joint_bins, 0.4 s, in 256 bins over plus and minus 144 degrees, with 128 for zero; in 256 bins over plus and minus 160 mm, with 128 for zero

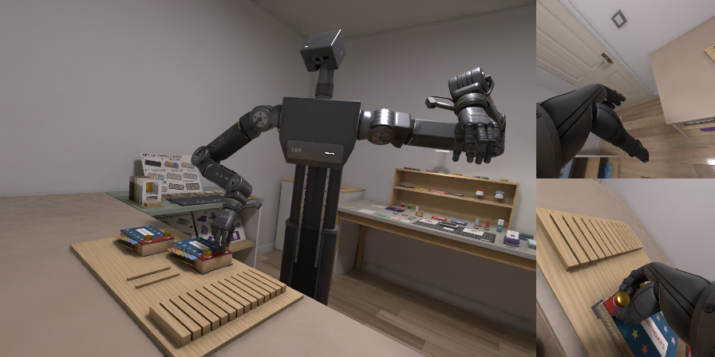R joints -11 56 -41 131 -5 -65 69, 325 -215 73, 0 1 -100, 100 -5 0, 27, tips 10 20 104, 20 59 105, 6 60 105, -8 36 47, -18 35 43. L joints -48 83 72 133 80 -80 36, 396 361 419, 0 0 -100, -100 0 0, 81, tips 13 10 103, 18 -89 104, 3 -90 105, -11 -90 102, -24 -88 86. Torso joints 844. Base. Camera 1102 124 400, -96 -27 -12, -28 95 10

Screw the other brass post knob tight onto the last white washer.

128 129 128 129 129 127 128 117 129 125 128 128 131 128 128 130 128 128 127 133 129 126 131 128 128 128 128 128 128 128 255 128 128 128 128 128 128 128 128 128 128 128 128 128 128 128 128 128 128 128
